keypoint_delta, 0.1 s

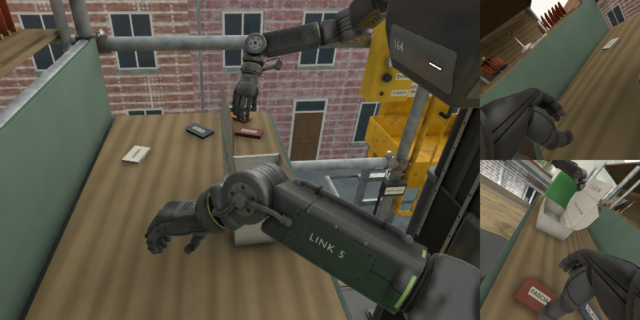R 37 463 958, 3 100 -5, -34 -4 -94, 69, tips 13 -1 105, 17 80 105, 4 80 106, -10 81 102, -23 81 89. L -97 422 385, -20 98 6, 93 21 -30, 26, tips 13 -20 104, 18 -59 105, 3 -59 105, -10 -59 102, -23 -61 91. Base. Camera 559, 1 56 83, 100 -1 0

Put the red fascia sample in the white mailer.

R500507501499501495504501503t500500500i500500500m500500500r500500500 L500500500496499501504501499t500500500i500500500m500501500l500501500 B500500500
